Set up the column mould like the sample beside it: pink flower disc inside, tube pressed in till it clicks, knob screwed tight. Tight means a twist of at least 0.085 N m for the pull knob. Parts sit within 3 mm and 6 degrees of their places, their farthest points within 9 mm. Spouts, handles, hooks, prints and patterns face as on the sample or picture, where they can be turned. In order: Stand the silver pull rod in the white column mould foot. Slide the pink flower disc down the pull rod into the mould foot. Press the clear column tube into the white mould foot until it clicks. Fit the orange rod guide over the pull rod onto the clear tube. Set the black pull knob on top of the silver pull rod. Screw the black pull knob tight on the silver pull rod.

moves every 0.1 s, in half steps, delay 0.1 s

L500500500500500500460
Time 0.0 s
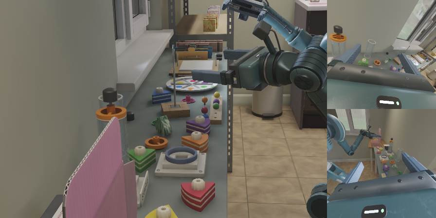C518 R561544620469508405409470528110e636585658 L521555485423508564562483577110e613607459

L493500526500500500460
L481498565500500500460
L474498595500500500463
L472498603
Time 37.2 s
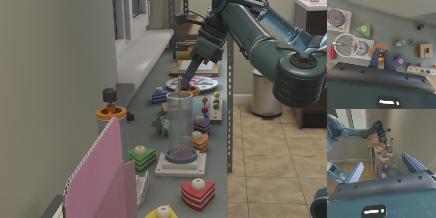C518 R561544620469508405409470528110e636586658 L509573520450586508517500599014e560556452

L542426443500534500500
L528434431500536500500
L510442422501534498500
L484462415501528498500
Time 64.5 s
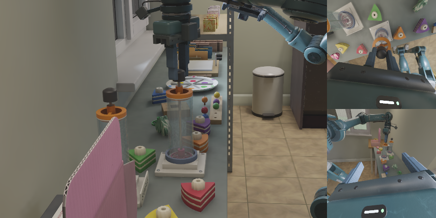C518 R561544620469508405409470528110e636585658 L505565498500600499570501571028e562518451

L500500500503618499500e502504496
L502500501503616499500
L502500501501616498500
L502500501501616498500
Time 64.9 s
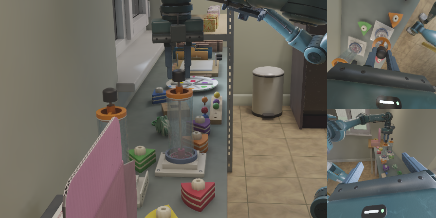C518 R561544620469508405409470528110e636585658 L505565498499600500600501506028e562519451

L500500500501618498500e500502500
L501500498501618498500
L501500498501618498500
L503500499500616500500
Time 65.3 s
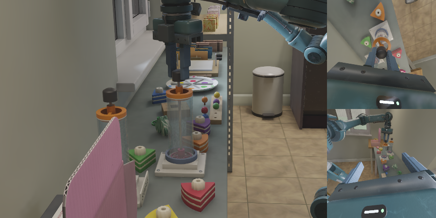C518 R561544620469508405409470528110e636585658 L505565498500600500564500423028e562520451

L503500499500616500500e500502500
L500500500500618500500
L500500500501618498500
L500500500500610500500
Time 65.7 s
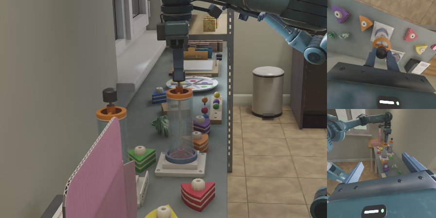C518 R561544620469508405409470528110e636586658 L505565498500600500485500401028e562522450

L500500500500570500500
L500500500500528500500
Le503492499
hold
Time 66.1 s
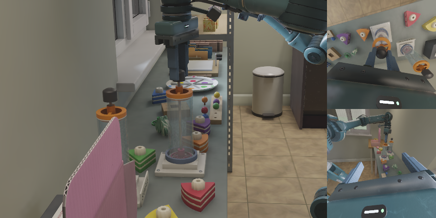C518 R561544620469508405409470528110e636585658 L505565498500600500446500416028e561523450

hold
L500500500500500500510
L500500500500500500508
hold
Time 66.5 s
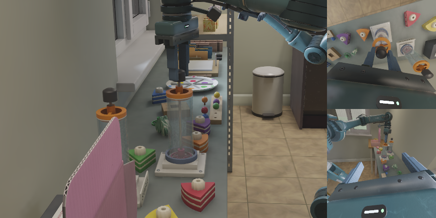C518 R561544620469508405409470528110e636585658 L505565498500600500446500416037e562522450

hold
hold
L500500500500492500500
L500500500500478500500
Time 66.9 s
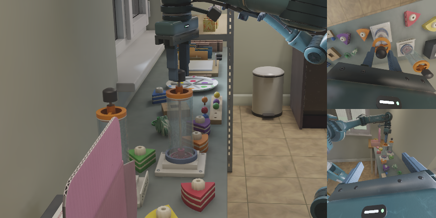C518 R561544620469508405409470528110e636585658 L505565498500600500447500415036e562522450

L500500500498440499500
L500500500498406499500
L499500502498388499500
L500500500500384500500e502492501
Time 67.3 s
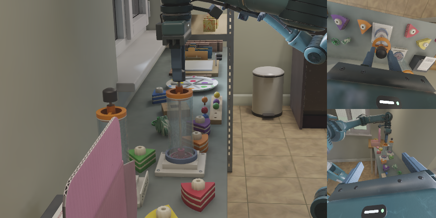C518 R561544620469508405409470528110e636585658 L505565498500600500492500400036e561522451

L500500500500382500500
L500498500500382500500
L500500500498382499500
L500500500498384499500e502492501
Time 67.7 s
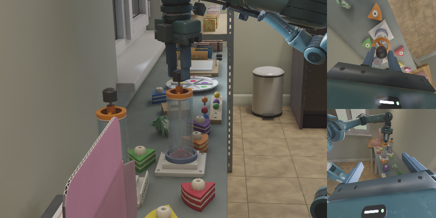C518 R561544620469508405409470528110e636585658 L505565498500600500569500428036e562521451

L500500500500384500500
L500498500500382500500
L500500500500382500500
L500500500498384499500e502492501
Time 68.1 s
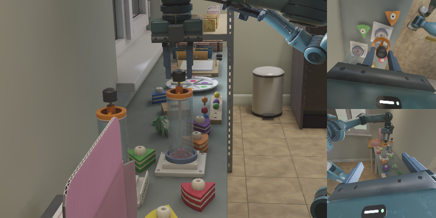C518 R561544620469508405409470528110e636585658 L505565498500600500600500503036e562520451

L500500500498384499500
L500500500498390499500
L500502500500428500500
hold
